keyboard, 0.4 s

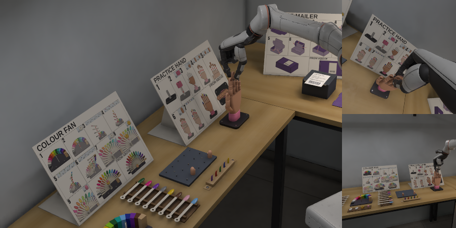R 187 975 1919, -1 100 0, -80 -1 60, 4, tips 22 46 176, 23 80 178, 10 64 90, -14 61 80, -31 59 72. Base. Camera 1200, -3 51 86, 100 6 0

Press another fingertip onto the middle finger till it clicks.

> f6 x4 thumb 1 4 -1 index 0 -5 -2 little -1 1 0
